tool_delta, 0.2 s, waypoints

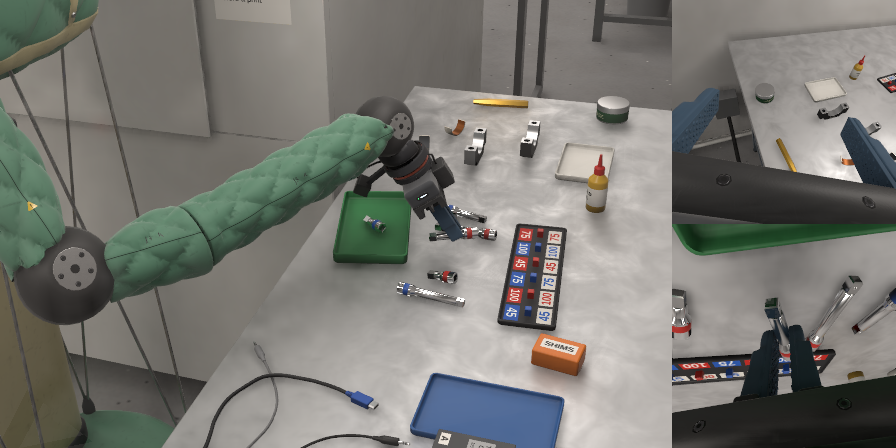R 145 776 1250, 50 87 1, -3 0 100, 11. L 248 495 1877, 67 41 -61, -70 10 -70, 110. Camera 816, -2 52 85, 100 5 0

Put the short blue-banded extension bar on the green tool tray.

R499479495508499515497 L500500500500500500500
